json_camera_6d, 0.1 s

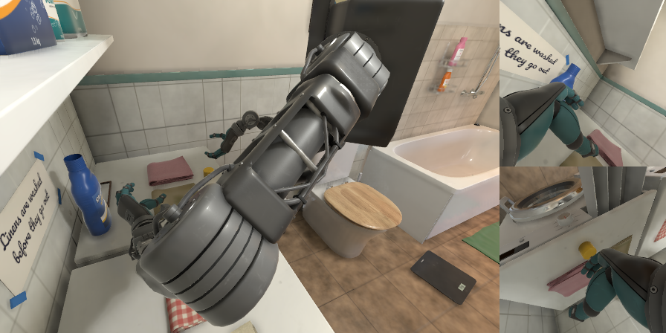R -176 -96 1048, -92 0 40, -7 98 -18, 69, tips 15 5 124, 21 89 125, 4 89 125, -12 89 122. L -307 76 683, 1 -31 95, 95 30 9, 81, tips 15 1 124, 21 -94 126, 4 -95 125, -12 -95 122. Base. Camera 1439, 3 -86 -52
{"right": {"position": [-0.176, -0.096, 1.048], "rotation": [0.390, 0.192, 0.901, -0.074, 0.981, -0.177], "gripper": 0.069, "thumb": [0.015, 0.005, 0.124], "index": [0.021, 0.089, 0.125], "middle": [0.004, 0.089, 0.125], "ring": [-0.012, 0.089, 0.122]}, "left": {"position": [-0.307, 0.076, 0.683], "rotation": [0.315, -0.903, -0.292, 0.949, 0.302, 0.091], "gripper": 0.081, "thumb": [0.015, 0.001, 0.124], "index": [0.021, -0.094, 0.126], "middle": [0.004, -0.095, 0.125], "ring": [-0.012, -0.095, 0.122]}, "base": [0.000, 0.000, 0.000]}

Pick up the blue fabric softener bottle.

{"right": {"position": [-0.185, -0.092, 1.040], "rotation": [0.456, 0.192, 0.869, -0.056, 0.981, -0.188], "gripper": 0.069, "thumb": [0.015, 0.005, 0.124], "index": [0.021, 0.089, 0.125], "middle": [0.004, 0.089, 0.125], "ring": [-0.012, 0.089, 0.122]}, "left": {"position": [-0.312, 0.082, 0.677], "rotation": [0.298, -0.902, -0.311, 0.954, 0.277, 0.111], "gripper": 0.080, "thumb": [0.015, 0.001, 0.124], "index": [0.021, -0.095, 0.125], "middle": [0.004, -0.095, 0.125], "ring": [-0.013, -0.096, 0.122]}, "base": [0.000, 0.000, 0.000]}
